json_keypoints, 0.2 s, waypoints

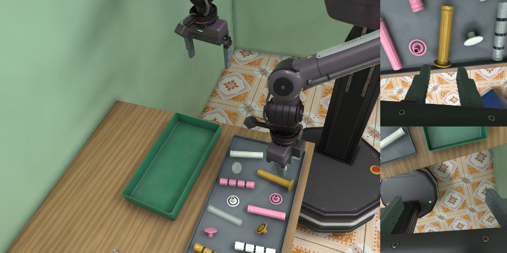R 378 -349 281, 0 0 -100, 0 -100 0, 110. L 500 -57 104, 0 8 -100, -100 1 0, 35. Camera 976 90 863, -47 -45 -76, -55 82 -15
{"right": {"points": [377.9, -348.9, 401.0, 377.7, -283.7, 281.2, 377.8, -413.7, 280.9]}, "left": {"points": [499.6, -67.0, 223.4, 472.2, -56.9, 103.9, 526.9, -57.6, 103.8]}}

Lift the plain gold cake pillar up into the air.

{"right": {"points": [378.1, -349.1, 400.8, 377.9, -284.0, 280.9, 378.1, -414.0, 280.7]}, "left": {"points": [499.0, -73.6, 198.6, 473.3, -63.6, 79.0, 525.3, -64.3, 79.0]}}
